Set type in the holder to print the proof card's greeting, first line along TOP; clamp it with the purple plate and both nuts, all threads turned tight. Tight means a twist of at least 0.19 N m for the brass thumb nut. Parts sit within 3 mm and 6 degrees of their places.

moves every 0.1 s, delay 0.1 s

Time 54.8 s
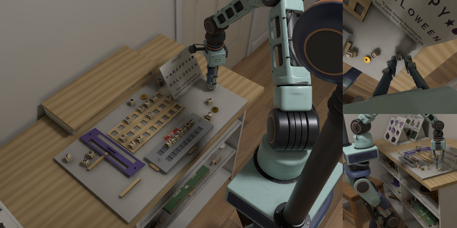C550 R538767514501600500478501597023e571635462

hold
hold
hold
R500498500
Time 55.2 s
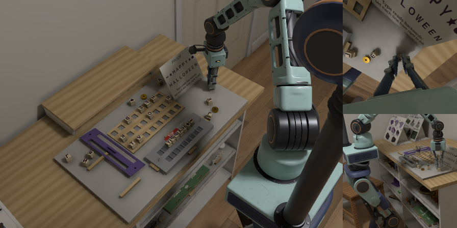C550 R538767514501600500478500597015e571635462

R500489500
R499477499
R495469492500498500500
R490467483500496500500
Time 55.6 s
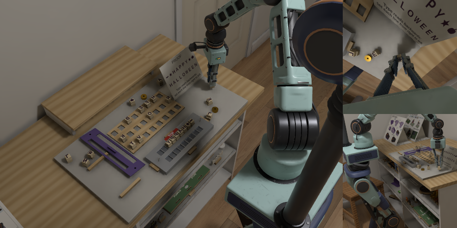C550 R538762514501600500478500597015e572632460

R481477469500493500500e498479480
R473490456499490500500
R470498450499488499500
R469500449499488500500
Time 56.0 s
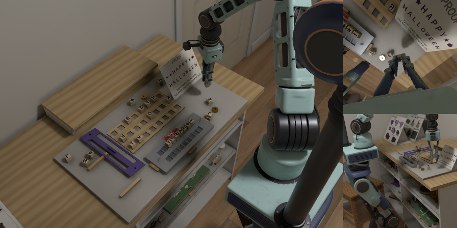C550 R530752501501600500468500595015e570622451

R469500449499489500500
R471500450499489500500
R470500449499488500500
R470500449499488500500
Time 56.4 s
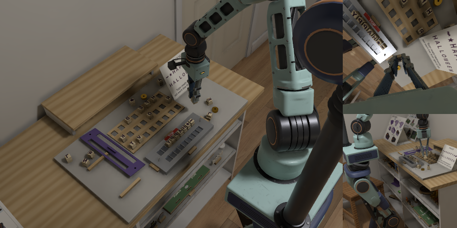C550 R517752479501600500451500587015e562617443

R469500449499489500500
R469500449499489501500
R471500451499489501500
R472501452499489500500
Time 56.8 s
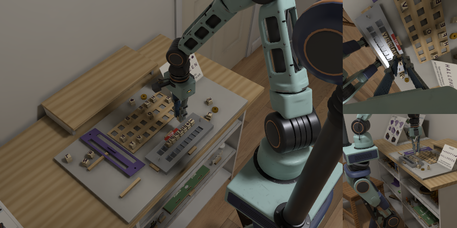C550 R503752457501600500437500578015e554614436

R475502458500490500500
R480504467500492500500e485503496
R487506478499495501500
R493507488
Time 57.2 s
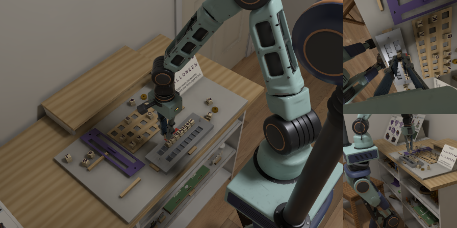C550 R492753439501600501426500567015e545614432

R498507496499499500500
R500506499
R500504500
hold
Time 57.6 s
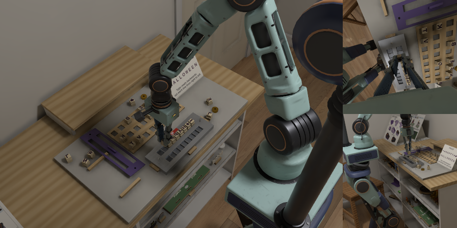C550 R490756435501600500424501566015e543616433

hold
hold
R500509501501500500500
R500517502
